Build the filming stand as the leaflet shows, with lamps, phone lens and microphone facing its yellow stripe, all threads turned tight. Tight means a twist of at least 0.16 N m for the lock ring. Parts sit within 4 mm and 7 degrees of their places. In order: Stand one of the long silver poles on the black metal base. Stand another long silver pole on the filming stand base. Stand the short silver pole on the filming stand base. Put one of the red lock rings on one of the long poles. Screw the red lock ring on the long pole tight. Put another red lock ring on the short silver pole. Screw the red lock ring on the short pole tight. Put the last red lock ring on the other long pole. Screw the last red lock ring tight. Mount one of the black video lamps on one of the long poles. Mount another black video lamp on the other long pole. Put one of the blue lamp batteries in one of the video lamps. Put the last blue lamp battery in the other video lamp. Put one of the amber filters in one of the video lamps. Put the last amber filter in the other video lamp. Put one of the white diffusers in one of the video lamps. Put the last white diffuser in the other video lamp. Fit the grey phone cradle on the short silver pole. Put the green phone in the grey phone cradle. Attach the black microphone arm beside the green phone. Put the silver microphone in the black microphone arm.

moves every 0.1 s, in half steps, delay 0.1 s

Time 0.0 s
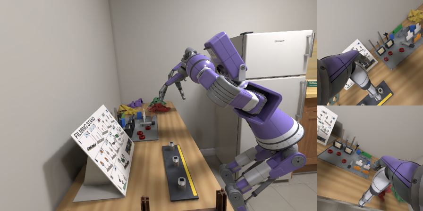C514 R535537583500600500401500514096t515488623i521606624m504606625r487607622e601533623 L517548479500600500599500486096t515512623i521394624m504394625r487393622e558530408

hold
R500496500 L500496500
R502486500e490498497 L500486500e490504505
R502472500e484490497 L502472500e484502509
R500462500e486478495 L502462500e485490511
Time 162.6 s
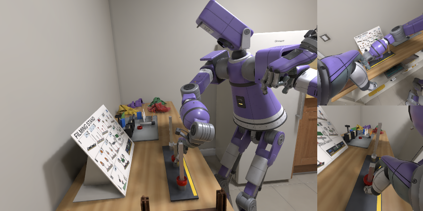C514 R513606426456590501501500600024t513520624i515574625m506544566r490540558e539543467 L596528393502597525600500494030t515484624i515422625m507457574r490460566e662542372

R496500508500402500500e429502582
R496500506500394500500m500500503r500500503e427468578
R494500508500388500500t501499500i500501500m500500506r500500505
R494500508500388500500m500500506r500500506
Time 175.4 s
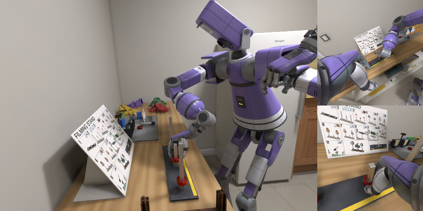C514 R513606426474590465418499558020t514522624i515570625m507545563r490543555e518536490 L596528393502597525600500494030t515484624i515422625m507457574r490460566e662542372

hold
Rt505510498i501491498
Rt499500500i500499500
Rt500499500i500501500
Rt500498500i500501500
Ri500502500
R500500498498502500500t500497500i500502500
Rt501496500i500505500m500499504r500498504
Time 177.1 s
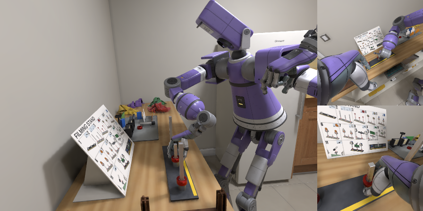C514 R514606426474590464419500559030t515516624i515578625m507544574r490540566e518536490 L596528393502597525600500494030t515484624i515422625m507457574r490460566e662542372

R513456518
R515448522
R515438520e486458510
R515426518e488438502
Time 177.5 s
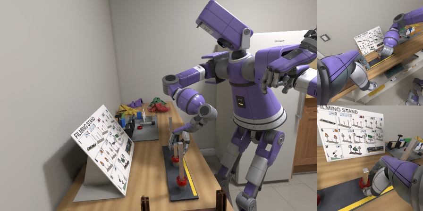C514 R516598430474590464419500559030t515516624i515578625m507544574r490540566e515531492 L596528393502597525600500494030t515484624i515422625m507457574r490460566e662542372

R508412510e490416498
R500402504e494404500
R492408506500502498500e498402508
R484422513496502498500e495416526
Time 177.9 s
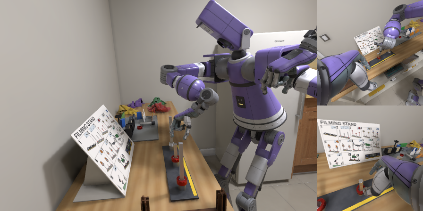C514 R518580432474589464419500559030t515516624i515578625m507544574r490540566e513515493 L596528393502597525600500494030t515484624i515422625m507457574r490460566e662542372

R473436525490502496500e492424548
R459440537486504494500e486434574
R442440554482506495500
R430446564478506493500
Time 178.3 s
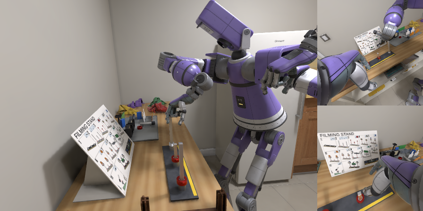C514 R512565437475587458420506560030t515516624i515578625m507544574r490540566e512499503 L596528393502597525600500494030t515484624i515422625m507457574r490460566e662542372

R417452577472506491500
R407456583468508491500
R409462583468508491500
R415466579470508491500
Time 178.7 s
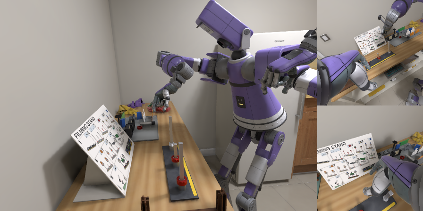C514 R495554452478579443424523561030t515516624i515578625m507544574r490540566e510497535 L596528393501597525600500494030t515484624i515422625m507457574r490460566e662542372

R417468577472508491500
R422470573474506493500
R432476562476506495500
R451482546482506497500
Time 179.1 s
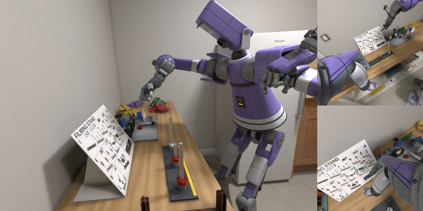C514 R478546468479567428429541558030t515516624i515578625m507544574r490540566e517503561 L596528393501597525600500494030t515484624i515422625m507457574r490460566e662542372

R473490525
hold
R498500500500500500500
hold
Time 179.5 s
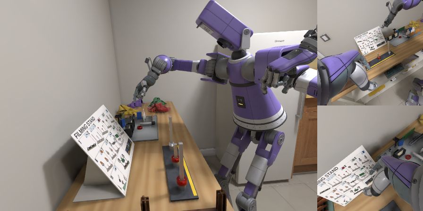C514 R471543474478561424432546556030t515516624i515578625m507544574r490540566e521505568 L596528393502597525600500494030t515484624i515422625m507457574r490460566e662542372

R500500500
hold
R502498494498500500500
R505494484492498498500
R513490470486494496500e498492496
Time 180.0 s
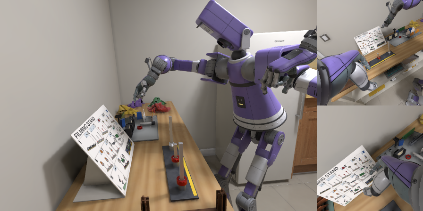C514 R471543474479560423432547556030t515516624i515578625m507544574r490540566e521505567 L596528393502597525600500494030t515484624i515422625m507457574r490460566e662542372

R520482453478490495500e496488492
R528472439470488491500e494490490
R538466429464486487500e492492488
R547450418455484485500e492486486
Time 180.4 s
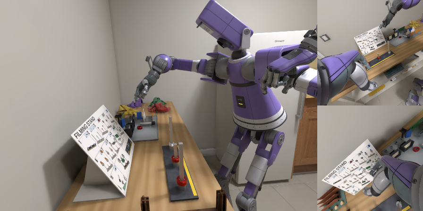C514 R475539464486549414431557544030t515516624i515578625m507544574r490540566e520504566 L596528393502597525600500494030t515484624i515422625m507457574r490460566e662542372

R557442412451480482500e493482484 Le500500500
R567432412447478476500e493482482
R575420415443478470500e493484482
R581404421439476466500e495476480
